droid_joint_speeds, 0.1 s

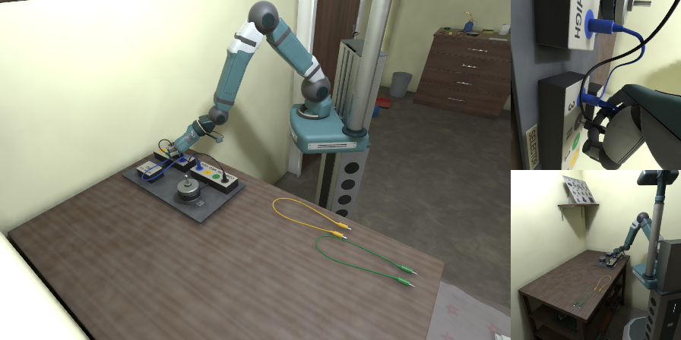R joints -17 34 122 -38 -67, 633 150 73, 73 -35 -58, 43 90 0, 1, tips 18 34 106, 19 56 108, 7 45 63. Torso joints 622. Base. Camera 327 1087 667, -2 -80 -60, -100 3 -2

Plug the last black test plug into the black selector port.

[-0.01, 0.10, 0.06, -0.33, -0.22, 1.00, 0.000, 0.000, 0.000, 0.000, 0.000, 0.000, 0.000, 0.000, 0.000, 0.000, 0.000, 0.000, 0.00]
